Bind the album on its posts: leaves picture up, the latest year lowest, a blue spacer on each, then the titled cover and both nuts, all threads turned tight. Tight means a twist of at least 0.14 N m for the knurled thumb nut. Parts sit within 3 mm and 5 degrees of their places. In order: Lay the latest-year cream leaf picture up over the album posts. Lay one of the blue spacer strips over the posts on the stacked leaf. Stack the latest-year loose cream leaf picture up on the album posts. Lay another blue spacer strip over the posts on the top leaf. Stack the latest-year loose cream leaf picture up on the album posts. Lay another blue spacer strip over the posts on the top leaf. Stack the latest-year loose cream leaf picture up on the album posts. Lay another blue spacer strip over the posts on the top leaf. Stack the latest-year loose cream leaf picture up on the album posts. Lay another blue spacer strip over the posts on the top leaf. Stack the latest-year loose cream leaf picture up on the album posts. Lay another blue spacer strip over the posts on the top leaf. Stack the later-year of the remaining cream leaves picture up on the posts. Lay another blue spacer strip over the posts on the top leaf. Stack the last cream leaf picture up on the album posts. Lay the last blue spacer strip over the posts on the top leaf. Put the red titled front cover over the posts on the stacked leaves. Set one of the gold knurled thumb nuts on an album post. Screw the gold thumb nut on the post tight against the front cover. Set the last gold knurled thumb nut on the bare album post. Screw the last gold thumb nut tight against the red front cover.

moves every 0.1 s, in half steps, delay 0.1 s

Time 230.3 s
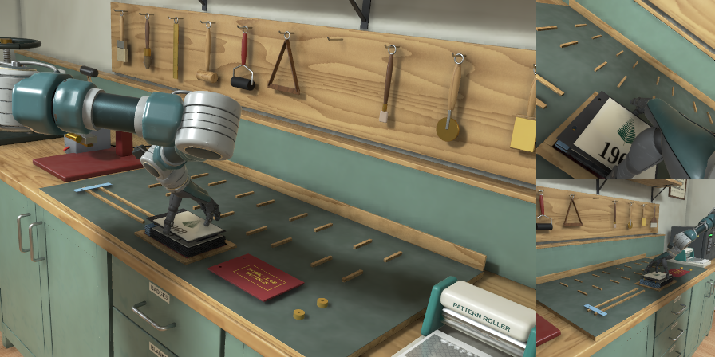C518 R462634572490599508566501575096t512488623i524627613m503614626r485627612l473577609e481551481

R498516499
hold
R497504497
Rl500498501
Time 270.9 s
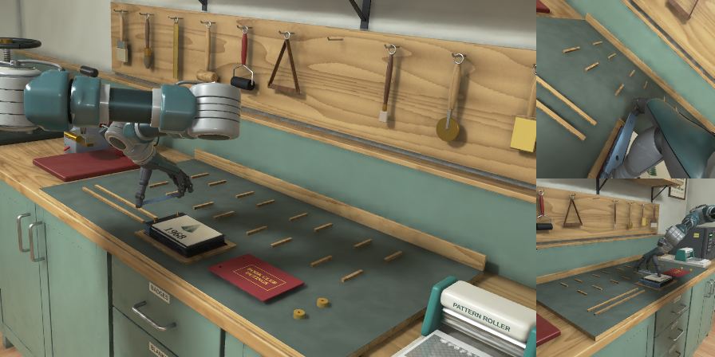C518 R445624588501600504565496576096t515486622i524627613m504613624r485627612l472576609e481552506

R514508483
R506506492
R501504496
R499502498
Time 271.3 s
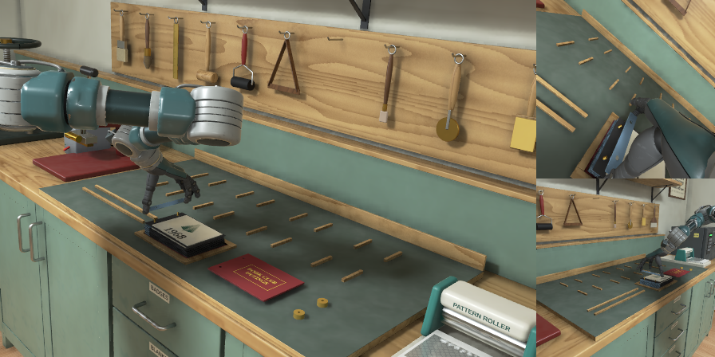C518 R448626585501600505565495576096t515486622i524627613m504613624r485627612l472576609e482552503

hold
hold
hold
R492510502
R488522508498498501500
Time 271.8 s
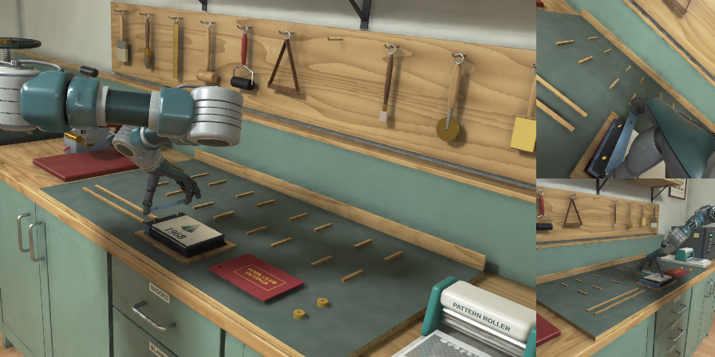C518 R448626585501600505565495576096t515486622i524627613m504613624r485627612l472576609e482552503

R486528508
R489522505498500501500
R494514500
R499508498
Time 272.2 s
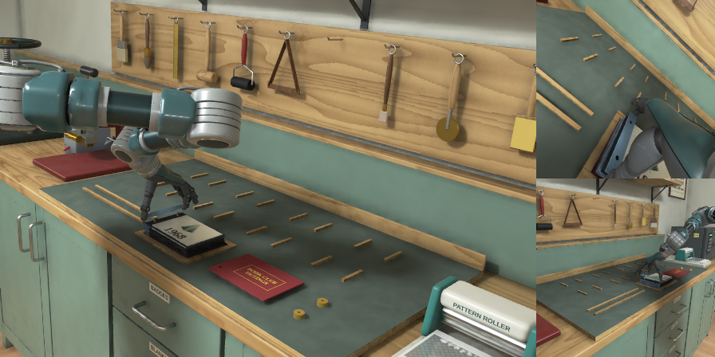C518 R446631587501600504564497576096t515486622i524627613m504613624r485627612l472576609e481554507

R501506498
R501506498
R499508498
R498508499
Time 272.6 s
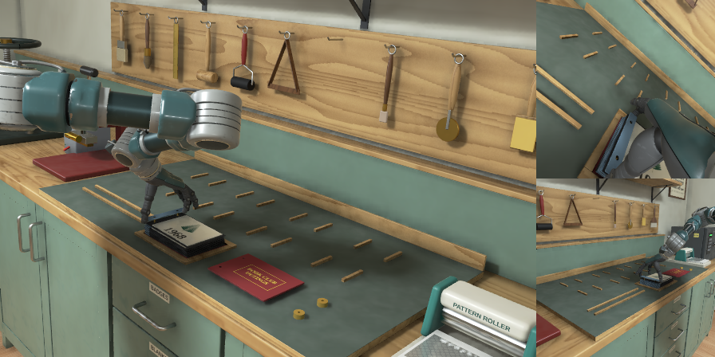C518 R447633586501600504565497576096t515486622i524627613m504613624r485627612l472576609e481555507

R496512499
R498516499
R498514499
hold
